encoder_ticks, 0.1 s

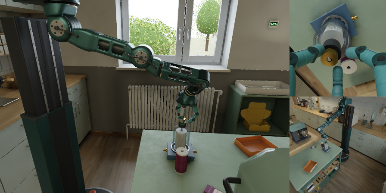R joints -15 65 12 33 -102 55, 571 197 218, -2 1 -100, 76 -65 -2, 38, tips 0 -34 154, 21 12 152, -21 12 152. Torso joints 811. Base. Camera 679 -602 640, -35 87 -35, 93 38 0
1878,2793,2185,2429,885,2678,38,0,-34,154,21,12,152,-21,12,152,811,0,0,2048

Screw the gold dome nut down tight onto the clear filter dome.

1881,2794,2186,2424,889,2677,21,0,-10,146,21,12,152,-21,12,152,811,0,0,2048
